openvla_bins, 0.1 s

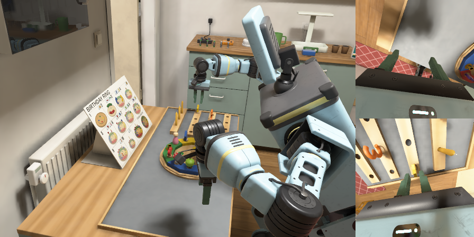R 115 -99 1716, -4 89 45, -98 -13 17, 24. L 82 226 958, -3 90 44, -5 -45 89, 80. Base. Camera 781, 3 -89 -45

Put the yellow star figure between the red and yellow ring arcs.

128 128 128 128 128 128 56 128 128 128 128 128 128 185 128 128 128
